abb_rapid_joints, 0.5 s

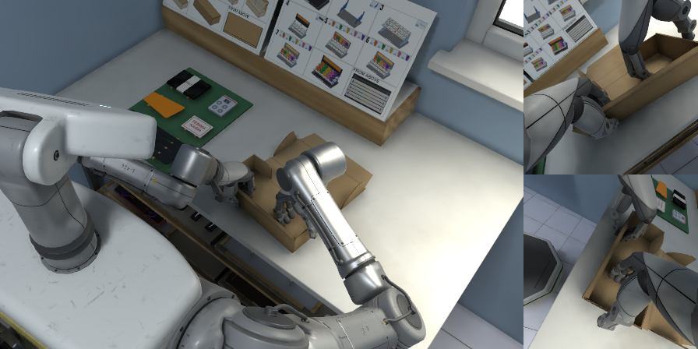R joints 40 24 -49 102 54 -92 -8, 539 -56 817, -18 -35 -92, 23 89 -39, 78, tips 11 4 134, 25 98 136, 6 98 135, -11 99 132. L joints 38 47 -75 120 12 -68 78, 535 111 803, -2 -5 -100, -97 23 1, 6, tips 17 -43 132, 25 -65 134, 6 -66 134, -11 -66 130. Torso joints 756. Base. Camera -95 -352 1854, 54 34 -77, 55 -84 1
T_ROB_R: MoveAbsJ [39.8,24.2,-48.7,102.4,54.3,-91.8,-7.6], vmax, fine, tool0;
T_ROB_R: g_MoveTo 78.2;
T_ROB_R: Set_thumb [10.9,3.6,133.7];
T_ROB_R: Set_index [24.9,98.1,135.7];
T_ROB_R: Set_middle [6.4,97.8,135.3];
T_ROB_R: Set_ring [-11.5,99.2,131.7];
T_ROB_L: MoveAbsJ [38.2,46.6,-75.3,119.6,12.0,-67.8,78.1], vmax, fine, tool0;
T_ROB_L: g_MoveTo 6.3;
T_ROB_L: Set_thumb [17.5,-43.0,132.2];
T_ROB_L: Set_index [25.1,-64.9,134.1];
T_ROB_L: Set_middle [6.1,-65.9,133.6];
T_ROB_L: Set_ring [-10.9,-65.9,130.3];
Set_torso [756.1];
Set_base [0.0,0.0,0.0];

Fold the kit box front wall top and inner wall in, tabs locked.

T_ROB_R: MoveAbsJ [40.0,23.8,-49.5,100.8,54.7,-92.2,-8.1], vmax, fine, tool0;
T_ROB_R: g_MoveTo 88.8;
T_ROB_R: Set_thumb [10.9,3.6,134.1];
T_ROB_R: Set_index [24.9,97.9,135.7];
T_ROB_R: Set_middle [5.3,118.8,135.3];
T_ROB_R: Set_ring [-11.4,99.4,131.7];
T_ROB_L: MoveAbsJ [38.4,46.5,-75.2,119.6,12.3,-67.9,78.1], vmax, fine, tool0;
T_ROB_L: g_MoveTo 0.2;
T_ROB_L: Set_thumb [16.7,-74.1,117.1];
T_ROB_L: Set_index [22.1,-45.9,126.1];
T_ROB_L: Set_middle [6.1,-57.9,130.6];
T_ROB_L: Set_ring [-10.9,-60.9,129.3];
